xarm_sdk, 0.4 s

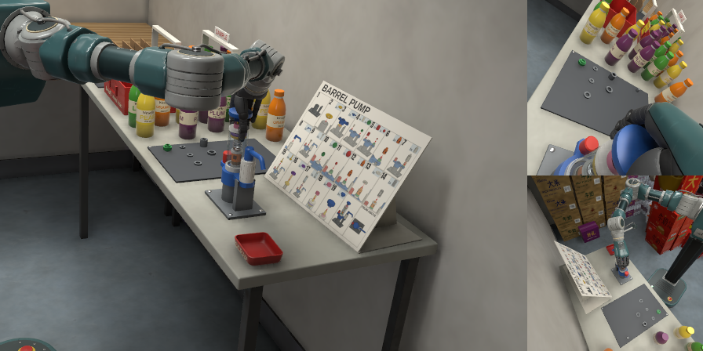R 482 -278 192, 0 0 -100, 52 85 -1, 60, tips 15 9 124, 21 84 125, 3 84 125, -12 85 122, -27 87 109. Base. Camera -603 -1378 763, 67 62 -40, 71 -70 11
arm.set_servo_cartesian([481.7, -278.5, 191.8, -179.7, -0.1, 148.4])
arm.set_gripper_position(532)
arm.move_thumb(14.8, 9.1, 124.2)
arm.move_index(21.1, 84.2, 125.5)
arm.move_middle(3.5, 84.1, 125.2)
arm.move_ring(-12.5, 84.6, 121.8)
arm.move_little(-27.4, 87.1, 109.3)
base.move(0.0, 0.0, 0.0)

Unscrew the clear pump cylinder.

arm.set_servo_cartesian([482.9, -276.8, 192.1, -179.4, -0.2, 110.6])
arm.set_gripper_position(530)
arm.move_thumb(15.0, 9.0, 124.3)
arm.move_index(21.0, 84.9, 125.5)
arm.move_middle(3.5, 84.5, 125.2)
arm.move_ring(-12.4, 84.4, 121.8)
arm.move_little(-27.3, 87.1, 109.3)
base.move(-0.1, 0.0, 0.0)
